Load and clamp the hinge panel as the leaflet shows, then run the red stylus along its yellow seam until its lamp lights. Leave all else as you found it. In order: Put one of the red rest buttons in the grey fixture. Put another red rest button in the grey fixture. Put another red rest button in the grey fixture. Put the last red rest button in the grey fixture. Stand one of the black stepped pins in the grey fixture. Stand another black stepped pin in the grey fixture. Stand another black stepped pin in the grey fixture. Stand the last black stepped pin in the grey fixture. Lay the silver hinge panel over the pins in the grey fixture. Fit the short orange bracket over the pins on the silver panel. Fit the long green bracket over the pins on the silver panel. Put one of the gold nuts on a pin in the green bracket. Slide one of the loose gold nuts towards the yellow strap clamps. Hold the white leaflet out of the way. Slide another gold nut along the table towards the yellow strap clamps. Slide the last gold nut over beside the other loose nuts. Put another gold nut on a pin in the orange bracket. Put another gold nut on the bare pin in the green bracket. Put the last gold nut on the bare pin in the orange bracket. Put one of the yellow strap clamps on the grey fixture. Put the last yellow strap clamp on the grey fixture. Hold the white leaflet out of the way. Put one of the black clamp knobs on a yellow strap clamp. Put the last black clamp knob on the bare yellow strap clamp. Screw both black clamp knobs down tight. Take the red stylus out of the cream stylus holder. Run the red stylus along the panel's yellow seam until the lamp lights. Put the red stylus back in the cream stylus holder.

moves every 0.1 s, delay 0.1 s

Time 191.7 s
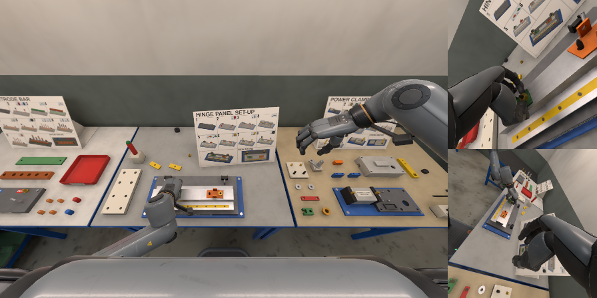C552 R570597324499600500402499519038t517520623i526574625m506574624r485573621e626565241 L447661313480598508499508400005t517470607i525442609m506456568r487459561e389601226 E500552

Lt500502500i500498500
Lt500503500i500497500
L500498500t501506500i501492500m500500501r500500501
L500489500m500500504r500501504
L500480502t500502501m500500505r500501505
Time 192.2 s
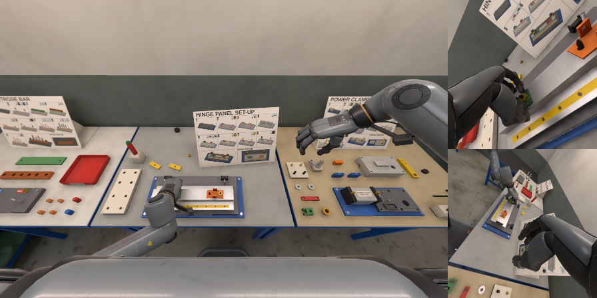C552 R570597324499600500402499519038t517520623i526574625m506574624r485573621e626565241 L447661313480598508499508400011t517474607i525437609m506456568r487459560e389601226 E500552

L499476512499501500500t500498501i500499500m500500505r500501505
L498477526499502499500t500497500
L497485540498503497500r500500502e496499531
L496493550497504495500m500500501e498499538
L496497555497505495500e501500539
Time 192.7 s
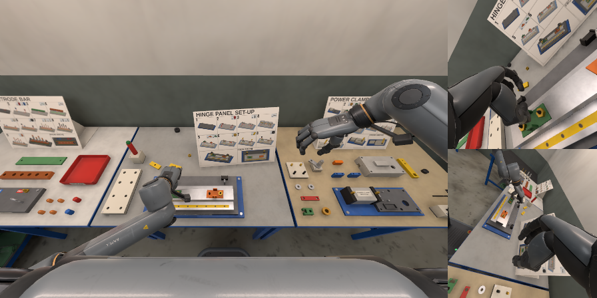C552 R570597324499600500402499519038t517520623i526574625m506574624r485573621e626565241 L446651323482598507497506400014t517475608i526433609m506456574r487460566e388600234 E500552

L496498554498505495500e504501538
L496498553498505495500e505499538
L496499553498505495500e507498539
L496500554499505495500e510497539
L496503553499505495500e512496538
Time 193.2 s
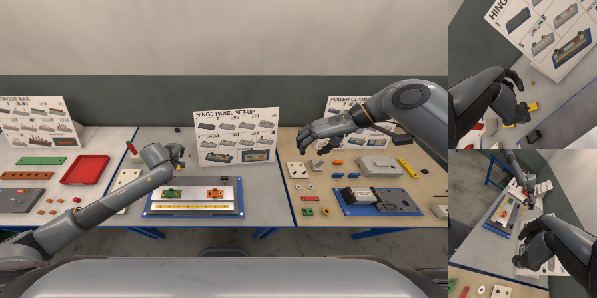C552 R570597324499600500402499519038t517520623i526574625m506574624r485573621e626565241 L445650352492600502488501401013t517474607i526433609m506456575r487460567e390599255 E500552

L496513549498505495500
L497525543498504496500
L498536529
L499542515501501499500
L499537505
